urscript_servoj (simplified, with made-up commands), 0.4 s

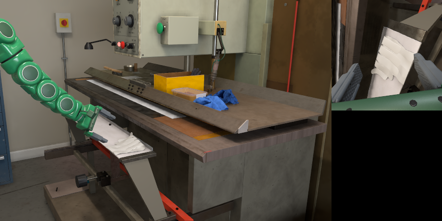R joints -17 13 -16 28 34 -8 -103, 773 234 880, 81 1 -58, -52 -42 -74, 94. Camera 306 -976 1295, 51 82 -25, 85 -52 1
servoj([-0.2906, 0.2302, -0.2867, 0.4966, 0.5865, -0.1327, -1.7985])
rq_move(0)

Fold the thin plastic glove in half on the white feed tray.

servoj([-0.2518, 0.2479, -0.3075, 0.4680, 0.6881, -0.1168, -1.7807])
rq_move(103)
